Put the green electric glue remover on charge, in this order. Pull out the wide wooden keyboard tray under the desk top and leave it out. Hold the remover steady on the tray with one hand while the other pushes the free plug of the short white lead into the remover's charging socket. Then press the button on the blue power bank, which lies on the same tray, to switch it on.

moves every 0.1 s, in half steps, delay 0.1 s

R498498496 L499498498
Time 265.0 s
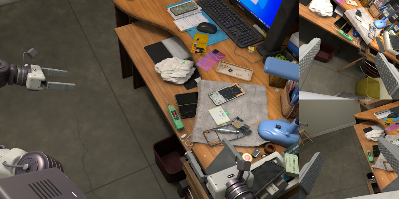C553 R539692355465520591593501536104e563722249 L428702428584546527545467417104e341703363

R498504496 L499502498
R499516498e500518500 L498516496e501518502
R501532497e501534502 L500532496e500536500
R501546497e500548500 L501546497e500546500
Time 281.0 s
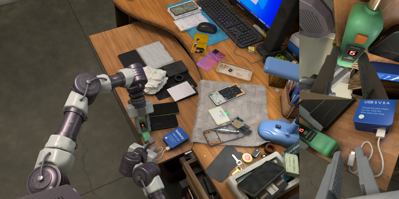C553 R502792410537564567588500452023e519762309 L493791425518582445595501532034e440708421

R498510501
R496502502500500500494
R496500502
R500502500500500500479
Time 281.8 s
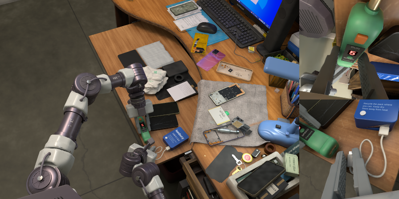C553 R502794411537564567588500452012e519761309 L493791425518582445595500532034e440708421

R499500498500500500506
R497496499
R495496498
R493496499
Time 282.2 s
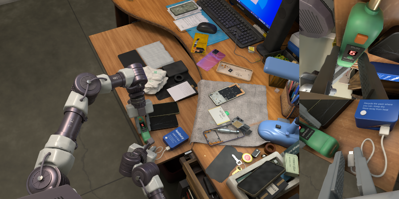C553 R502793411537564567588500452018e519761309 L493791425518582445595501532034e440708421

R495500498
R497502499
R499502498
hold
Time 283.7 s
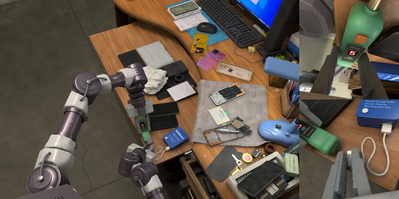C553 R501794411537565567588500452011e519761310 L493791425518582445595501532034e440708421

hold
hold
R499494498500496500500
R497492499500490500500
R496490502500480500500
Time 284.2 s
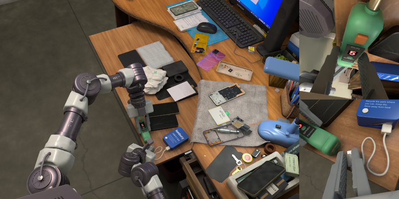C553 R501794411536565567588500453011e519761309 L493791425518582445595501532034e440708421

R494490502502472499500
R495490504502466499500
R495492504500464500500
R493492503499462503500
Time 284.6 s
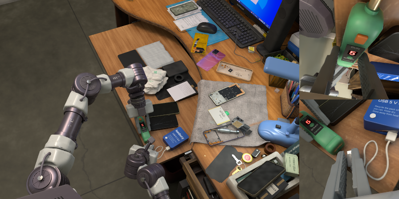C553 R500792412521564574596499473011e526759306 L493791425518582445595500532034e440708421

R492494501501462502500
R494496501500462500500
R492498501500460500500
R494498501500460500500e519486494
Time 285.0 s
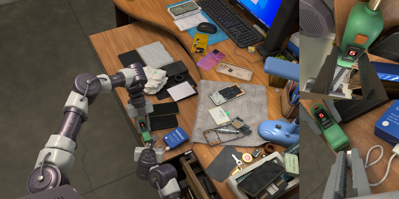C553 R499791413500564577600500500011e532756303 L493791425518582445595500532034e440708421

R494496501500462500500
R495496498500466500500
R495496498501470502500
R497498497501476502500
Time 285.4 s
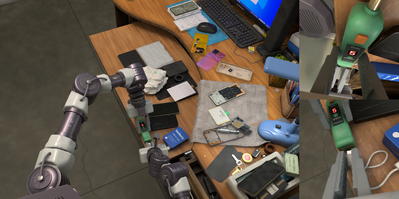C553 R497791413480564574597500526011e535752303 L493791425518582445595500532034e440708421

R497498499500484500500
hold
hold
hold
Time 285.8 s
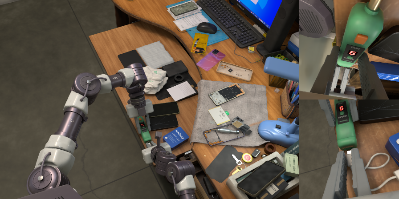C553 R497791413473564572594500535011e536751303 L493791425518582445595500532034e440708421

hold
hold
hold
R497500499
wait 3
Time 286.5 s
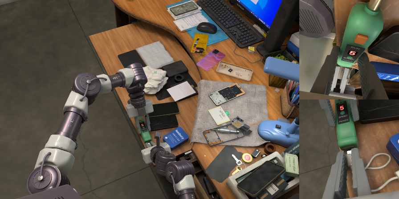C553 R497791413473564572594500535011e536751303 L493791425518582445595500532034e440708421

R500496500500498500500
R499496503
R497496503500498500500
hold
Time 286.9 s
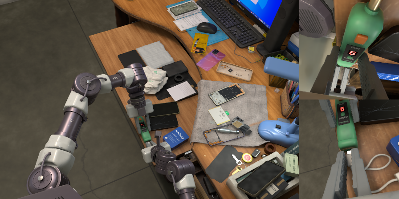C553 R497791414472565571593500536011e535750304 L493791425518582445595500532034e440708421

R498498501
R499498503
R498498505 L500500496
R496498506
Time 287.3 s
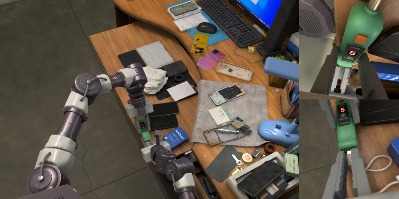C553 R496791415472565571593500536011e535750305 L493791425518582445595500532034e440708421

hold
R495498504503500501500 L501500493
hold
hold
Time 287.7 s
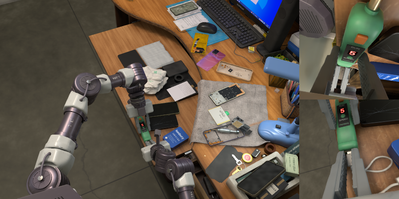C553 R496791415472564571593500536010e535750305 L493791425518582445595500533034e440708421

R496498506 L502500490
R495498509 L503502488
R492498512 L504502485
R491498515 L506502482
R490498517 L507502480
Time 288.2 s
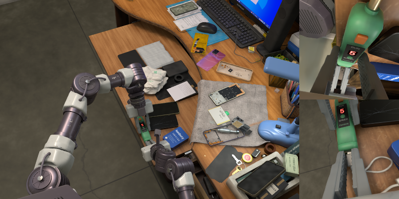C553 R496791415473565571593500536010e534749306 L493791425519582446594500534034e439708422

R489498520 L508504477
hold
hold
R491498515 L507504480
R492498508 L504502485
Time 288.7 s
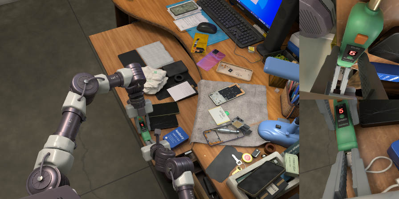C553 R496791416473565571593500536010e534749306 L493791425519583447594500534034e438708422

R494498502 L502502490
R497498497 L501500493
R498498494 L499500494
hold
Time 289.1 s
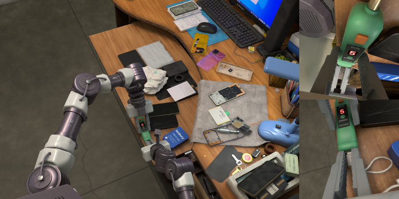C553 R496791416473564572593500536010e535750305 L493791425518582445595501533034e440708421

hold
hold
R495498504 L501500493
R493498509 L503500488
R491498515 L506502482
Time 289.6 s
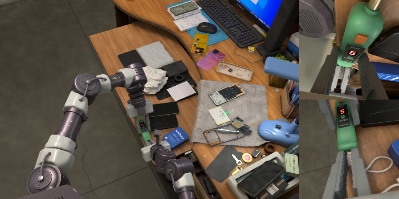C553 R496791415473564571593500536010e535750305 L493791425519582446594500533034e439708422

R489498520 L507502480
R489498524501498502500 L509504475
R486498528 L512504471
R486498528 L511506469
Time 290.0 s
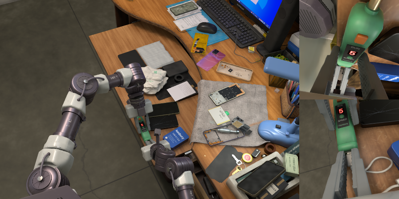C553 R496791416473566570593500536010e534748306 L493791425519583448594500535034e438708422

hold
R487498521 L509504475
R488498514 L507504480
R491498508 L506502482
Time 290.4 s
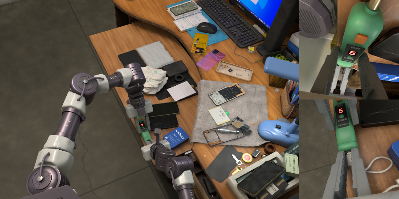C553 R496791416473566571593500536010e534749306 L493791425519582447594500535034e438708422

R493498503 L503502486
R494498502
hold
hold
R496498500 L502500490
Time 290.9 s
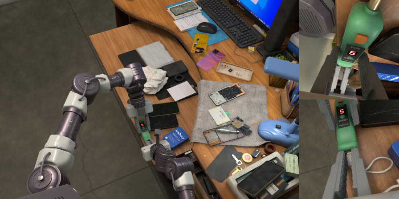C553 R496791416472565571593500536010e535749306 L493791425519582446594500534034e439708422

R497498497503500501510 L501500493
R497498497503500501505
hold
hold
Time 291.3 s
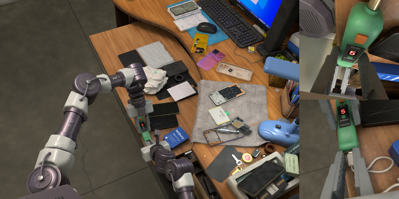C553 R496791415473564572593500536015e535750305 L493791425518582446595500533034e440708421

hold
hold
R503500497500502500500
R507500491500504500485
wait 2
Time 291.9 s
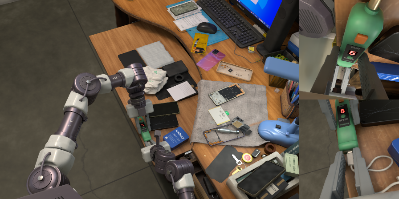C553 R497791415473564572594500535014e535751304 L493791425518582446595500532034e440708421

hold
hold
hold
hold
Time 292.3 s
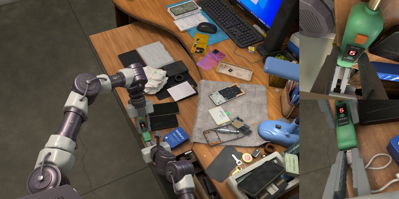C553 R497791414473564572594500534011e536751304 L494791424518582445595500532034e440708421

hold
R499498503 L499500494
R498498505 L501500491
R496498510 L502502488
R495498513 L503502486
R494498516 L503502481
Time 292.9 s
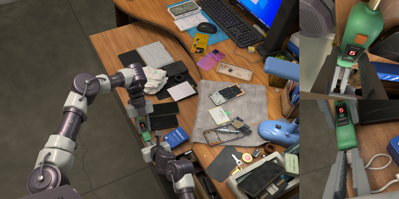C553 R497791415473565572594500535011e535750305 L493791425519582446594500533034e439708422

R492498517 L504504479
R493498518503502501500 L506504478
R492498517 L507504480
R494498511 L504504483
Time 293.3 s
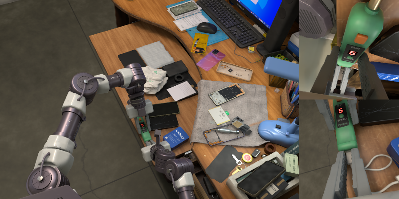C553 R497791415474565571594500535010e535749305 L493791424519583447594500534034e438708422

R496498506 L503502488
R499498498 L501502493
R499498494 L498500496
R501498493
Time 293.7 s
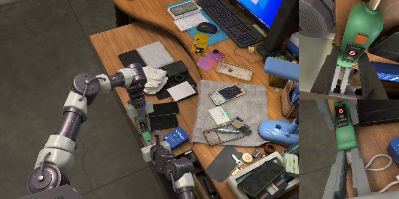C553 R497791415474564572594500534011e535750304 L494791424518582445595500533034e440708422

hold
L497500499
hold
R500498496499500498515 L497500499502500499512
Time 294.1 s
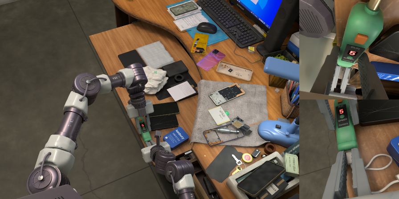C553 R497791415474564572594500534011e535751304 L494791424518582445595500532034e440708422

hold
hold
hold
hold
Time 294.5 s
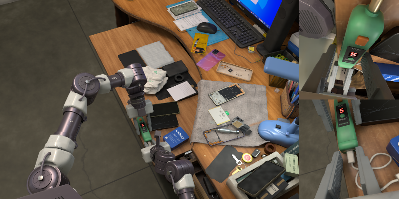C553 R497791414474564572594500534026e536750304 L493792425518582446595500532046e439709422

L500498496
R499498498500500500504
hold
R499496498 L498496496
R501488493 L498484496
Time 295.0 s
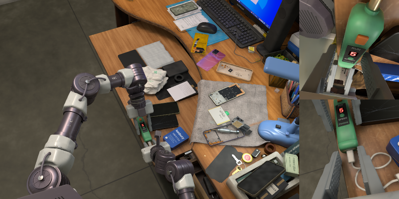C553 R497791414474564572594500534030e536750304 L493792424518582446595500532046e439709422

R502474484501500502530 L500470496500500500460
R500458465503502501500 L510454493507498495460e480472500
R494448444504504500500 L520446491516496491460
R484444426507508501500e528516458 L526456489522494486461
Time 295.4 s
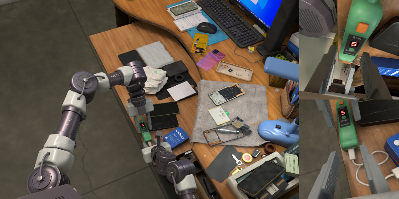C553 R497787411474564573594500533042e538749302 L494787424520583447595498533039e436705422

R478444418508508503500e525518457 L535474490530492483500
R478448418508508503500 L542486491533490480500
R479454426505508502500 L544488490533490480500
R484468446503506503500 L540494492533490480500
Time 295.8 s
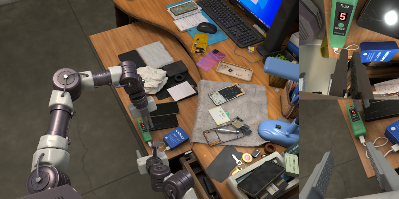C553 R493774394478559578596500527060e545752292 L502780422534589468591478536000e421704423

R490478467503504501500 L540498492533490480500
R496490484 L540502492533490480500
L540504492533490480500
R498500496 L538506492533490480500
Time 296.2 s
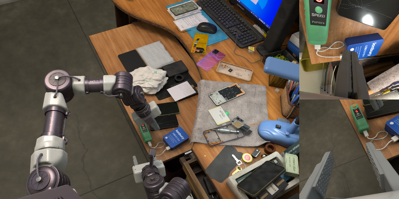C553 R491770388480557579597500524060e546751291 L510780421546588489585460535000e417706422

L537510491533490480500
L535510491531492480500
L531508491527492482500
L521506493521494487500
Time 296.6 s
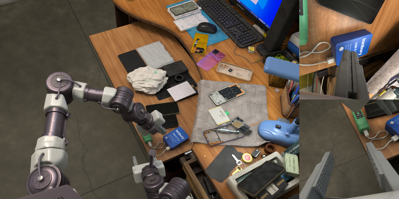C553 R491771388480558579597500525060e546751291 L519782419560579514574439528000e418710423

L511502495512496493500
L506498498
hold
L501498497502500499500
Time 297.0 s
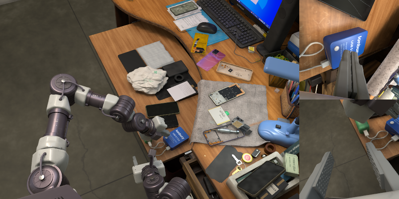C553 R491771388480558579597500525060e546751291 L521783419563575522570434525000e420711423

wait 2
L499498498
hold
L500498500
hold
